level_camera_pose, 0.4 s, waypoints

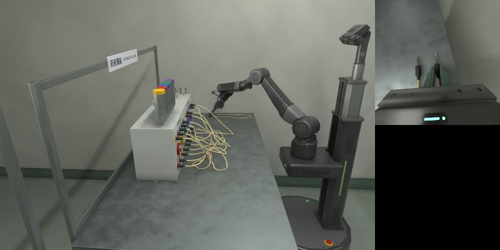R 169 667 2013, -55 82 14, 24 0 97, 12. Base. Camera 686, -2 36 93, 100 5 0
R542667753445582514524500597012 B500500500

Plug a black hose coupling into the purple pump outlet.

R544650747445582514524500597000
